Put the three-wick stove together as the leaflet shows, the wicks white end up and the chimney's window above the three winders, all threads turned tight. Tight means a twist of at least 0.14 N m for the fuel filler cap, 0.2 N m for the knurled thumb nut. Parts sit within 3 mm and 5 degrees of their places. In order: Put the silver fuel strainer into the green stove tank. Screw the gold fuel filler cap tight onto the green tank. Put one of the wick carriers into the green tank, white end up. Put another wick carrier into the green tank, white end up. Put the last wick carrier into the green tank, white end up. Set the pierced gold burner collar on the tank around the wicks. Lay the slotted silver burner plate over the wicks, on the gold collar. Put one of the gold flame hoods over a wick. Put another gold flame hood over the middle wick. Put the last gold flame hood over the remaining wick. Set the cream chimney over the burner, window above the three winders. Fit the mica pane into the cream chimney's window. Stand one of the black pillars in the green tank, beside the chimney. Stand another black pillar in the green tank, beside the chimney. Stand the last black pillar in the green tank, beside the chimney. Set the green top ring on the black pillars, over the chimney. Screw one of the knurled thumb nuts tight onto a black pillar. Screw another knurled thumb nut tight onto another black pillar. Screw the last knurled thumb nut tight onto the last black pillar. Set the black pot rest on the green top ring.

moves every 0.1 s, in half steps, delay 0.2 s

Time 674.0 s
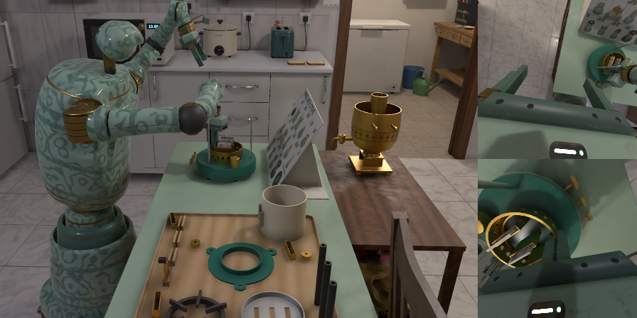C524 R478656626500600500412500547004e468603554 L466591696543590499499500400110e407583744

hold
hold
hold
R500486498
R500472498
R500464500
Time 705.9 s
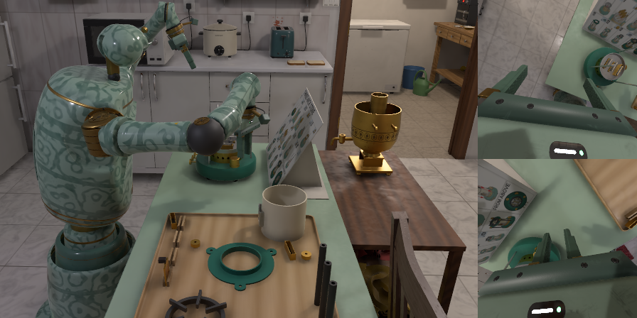C524 R509636564500600501443501418026e484595499 L456591686542590508520500402110e389583721

R541494398498528500500
R541494396498528500500
R541494398498528500500
R541494398500528498500
R541494396500528498500
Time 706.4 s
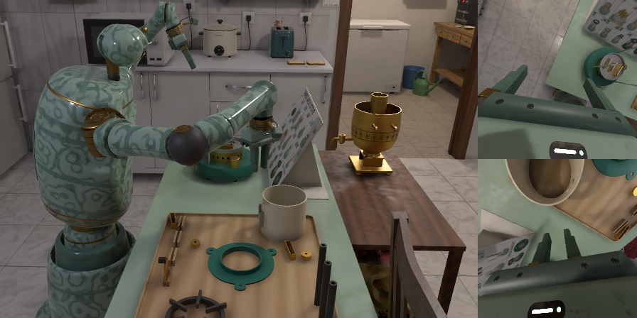C524 R520635536499600501423500436026e475595483 L456591686542590508520500402110e389583721

R539494396498528500500
R541494398498528500500
R541502400498528498500
R540516402498528498500
R533542413498528498500
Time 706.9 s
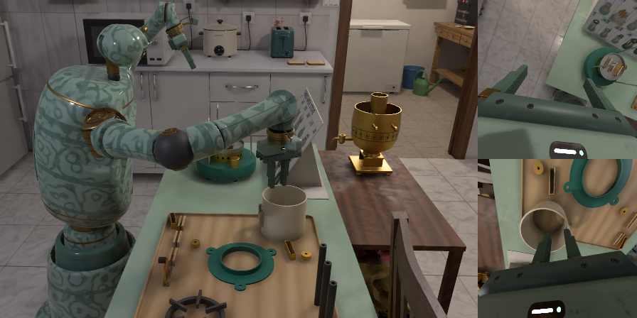C524 R531634508499600501409500458026e469594475 L456591686542590508520500402110e389583721

R527566430500526498500
R519588457500522500500
R508598483498516500500
R501590496498508498500
R500568502
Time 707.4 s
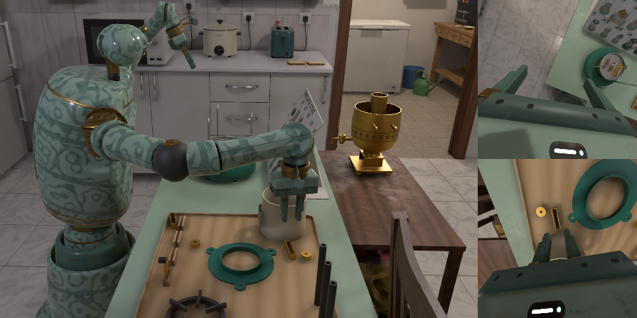C524 R539650489499600501402499481026e468600473 L456591686542590508520500402110e389583721

R500536502
hold
hold
hold
hold
hold
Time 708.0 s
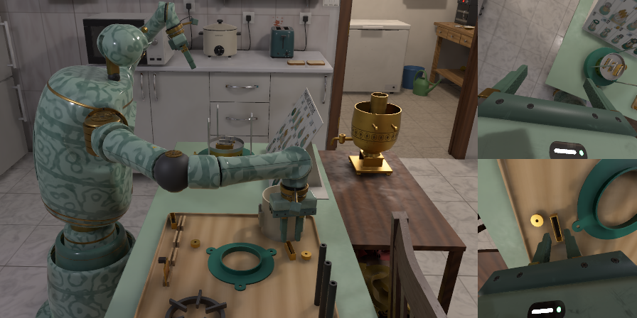C524 R539663489500600501401500483026e468607473 L456591686542590508520500402110e389583721

hold
hold
R500500500
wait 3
R498508500
R498518498
R500524498
R500526498
R498528500
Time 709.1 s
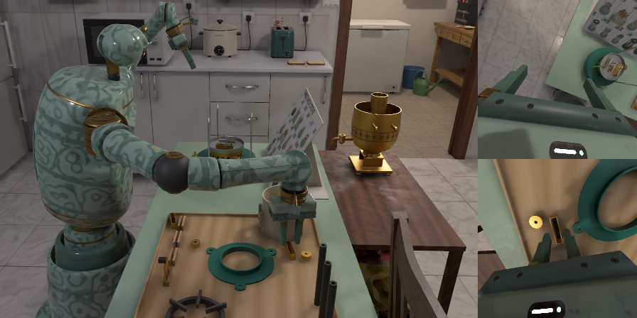C524 R539665489500600501401500483026e468607473 L456591686542590508520500402110e389583721

R500526500
R500516500
hold
hold
R498500500500500500474
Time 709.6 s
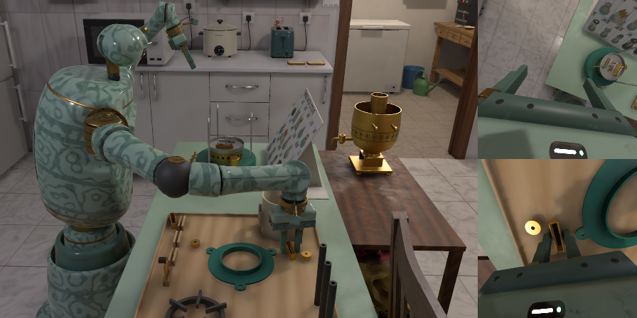C524 R539672489500600501401500483026e468610473 L456591686542591508520500402110e389583721

hold
hold
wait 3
R498482500
R498462498
R500432498
